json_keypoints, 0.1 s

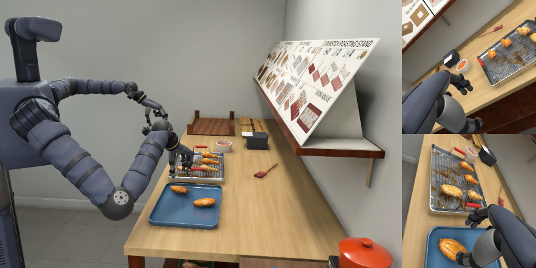R 537 -134 987, 1 0 -100, 87 49 1, 54, tips 15 12 125, 23 81 125, 6 82 126, -9 40 66, -21 39 59. L 583 335 1069, 13 -6 -99, -90 41 -14, 55, tips 15 -12 125, 24 -81 125, 6 -82 125, -10 -40 66, -21 -39 60. Base. Camera 144 -1225 1471, 39 88 -28, 92 -40 1
{"right": {"points": [535.6, -134.8, 1107.3, 504.4, -152.6, 986.9, 569.2, -116.3, 987.7], "thumb": [14.9, 12.2, 124.5], "index": [23.5, 81.0, 125.3], "middle": [6.4, 81.9, 125.9], "ring": [-9.5, 40.1, 66.1], "little": [-21.1, 39.1, 59.3]}, "left": {"points": [567.8, 342.0, 1187.5, 549.9, 350.0, 1063.3, 617.1, 319.1, 1074.2], "thumb": [15.2, -11.8, 124.5], "index": [24.1, -81.5, 125.3], "middle": [6.1, -81.7, 125.0], "ring": [-9.7, -40.5, 65.8], "little": [-21.4, -38.7, 59.8]}, "base": [0.0, 0.0, 0.000]}

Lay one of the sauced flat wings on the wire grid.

{"right": {"points": [531.1, -146.6, 1104.0, 497.3, -163.1, 984.1, 564.1, -129.8, 983.9], "thumb": [15.1, 11.6, 124.5], "index": [23.4, 80.7, 125.3], "ring": [-9.5, 40.1, 66.3], "little": [-20.9, 39.1, 59.3]}, "left": {"points": [568.2, 342.0, 1187.3, 550.3, 350.1, 1063.2, 617.3, 319.3, 1073.9], "thumb": [15.3, -11.9, 124.6], "index": [24.1, -81.6, 125.3], "ring": [-9.7, -40.5, 65.3], "little": [-21.2, -38.7, 59.9]}, "base": [-0.3, 0.0, 0.000]}
